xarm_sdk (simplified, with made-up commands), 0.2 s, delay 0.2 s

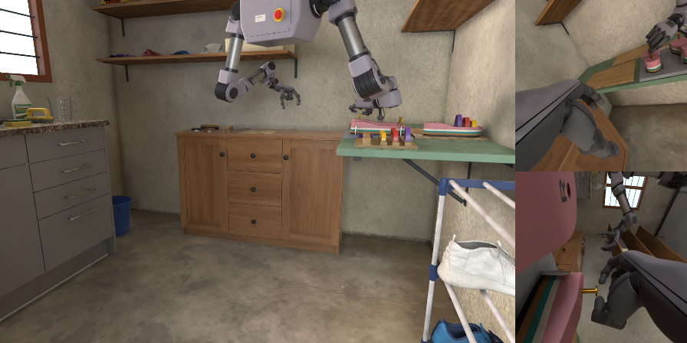R 450 -177 968, 75 47 -47, -33 88 35, 11, tips 15 28 109, 23 65 110, 5 43 72, -11 40 64, -27 37 57. L 399 192 1004, 10 -26 -96, -80 55 -23, 74, tips 15 -2 125, 25 -91 126, 5 -91 125, -11 -40 66, -27 -38 59. Base. Camera -1225 -821 1049, 77 59 -22, 61 -79 0
right.set_servo_cartesian([449.7, -177.4, 968.5, 143.2, 53.9, 169.2])
right.set_gripper_position(98)
right.move_thumb(15.3, 28.1, 108.7)
right.move_index(22.5, 65.1, 109.6)
right.move_middle(5.0, 43.3, 72.0)
right.move_ring(-11.4, 40.3, 64.2)
right.move_little(-27.1, 37.5, 57.5)
left.set_servo_cartesian([398.6, 192.2, 1003.5, -166.4, -9.0, -126.7])
left.set_gripper_position(655)
left.move_thumb(15.1, -2.0, 124.6)
left.move_index(24.5, -90.9, 125.5)
left.move_middle(5.0, -91.0, 125.4)
left.move_ring(-11.3, -39.8, 65.6)
left.move_little(-27.1, -37.6, 59.2)
base.move(0.0, 0.0, 0.0)

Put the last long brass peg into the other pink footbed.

right.set_servo_cartesian([438.4, -194.6, 985.8, 146.6, 52.1, 171.9])
right.set_gripper_position(100)
right.move_thumb(15.4, 28.0, 108.8)
right.move_index(22.8, 64.9, 109.0)
right.move_middle(5.0, 43.3, 74.1)
right.move_ring(-11.4, 40.4, 66.2)
right.move_little(-27.2, 37.9, 59.1)
left.set_servo_cartesian([398.6, 192.2, 1003.6, -166.4, -8.9, -126.6])
left.set_gripper_position(657)
left.move_thumb(15.0, -1.3, 124.6)
left.move_index(24.5, -91.0, 125.5)
left.move_middle(5.0, -91.2, 125.4)
left.move_ring(-11.4, -39.8, 65.7)
base.move(0.1, 0.1, 0.0)
